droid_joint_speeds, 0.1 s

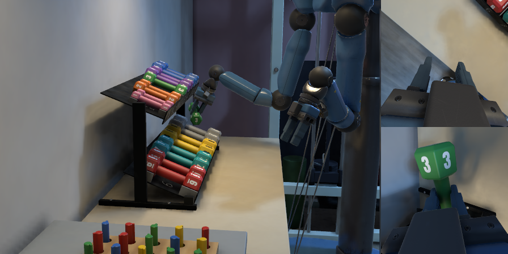R joints 25 7 111 -3 -90 69, 515 -430 152, 40 -25 -88, -91 2 -42, 25. L joints 42 -8 139 15 -105 -24, 369 401 209, 47 9 -88, 19 -98 0, 49. Torso joints 645. Base. Camera 991 1912 587, -19 -96 -21, -98 19 0

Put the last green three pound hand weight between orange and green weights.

[-0.45, -0.32, 0.70, -0.26, -0.29, -0.21, 1.00, -0.01, 0.00, 0.00, 0.00, 0.00, 0.00, 0.48, 0.000, 0.000, 0.000, 0.00]
